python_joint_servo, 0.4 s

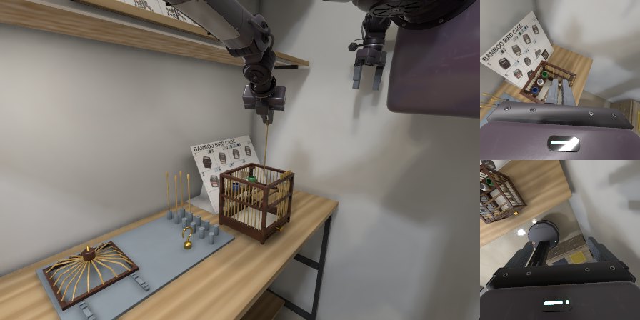R joints -17 139 23 111 -68 42 138, 439 -312 528, 0 0 -100, 0 -100 0, 110. L joints 89 70 -98 130 -33 -14 93, 480 95 415, 51 -55 -66, -73 -68 0, 7. Torso joints 945. Base. Camera -112 544 487, 83 -50 -27, -51 -86 4
right.servo_j([-0.300, 2.424, 0.408, 1.939, -1.185, 0.725, 2.401])
right.gripper.move(0.110)
left.servo_j([1.545, 1.219, -1.719, 2.277, -0.581, -0.252, 1.630])
left.gripper.move(0.007)
torso.move(0.945)
base.move(0.000, 0.000, 0.000)

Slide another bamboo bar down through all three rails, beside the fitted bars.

right.servo_j([-0.295, 2.422, 0.409, 1.942, -1.187, 0.726, 2.402])
left.servo_j([1.533, 1.083, -1.730, 2.266, -0.569, -0.285, 1.634])
